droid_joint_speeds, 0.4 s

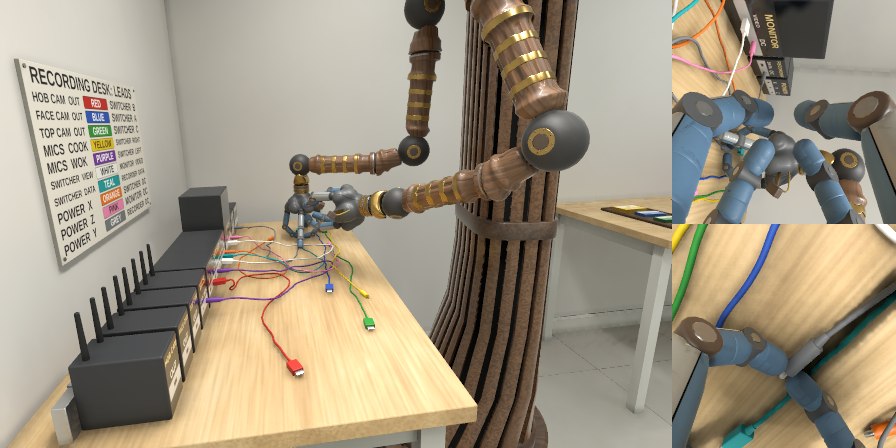R joints -15 -2 22 91 1 -89 -10, 516 -300 0, 0 0 -100, 100 5 0, 8, tips 0 -10 162, 145 0 159, -2 18 161, -145 0 159. L joints -53 -35 4 107 -112 -20 -16, 440 -1 176, 85 -50 -16, 46 56 69, 31, tips 0 25 179, 26 0 179, 0 -25 179, -25 0 179. Torso joints 600. Base. Camera 303 1178 436, 6 -97 -25, -100 -5 -3

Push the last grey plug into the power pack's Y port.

[0.00, 0.00, 0.00, 0.00, 0.00, 0.00, 0.00, 1.00, 0.000, 0.000, 0.000, -0.024, 0.000, 0.018, 0.000, -0.002, -0.001, 0.024, 0.000, 0.018, 0.00, 0.00, 0.00, 0.00, 0.00, 0.00, 0.00, 0.84, 0.000, 0.000, 0.000, 0.000, 0.000, 0.000, 0.000, 0.000, 0.000, 0.000, 0.000, 0.000, 0.000, 0.000, 0.000, 0.000]
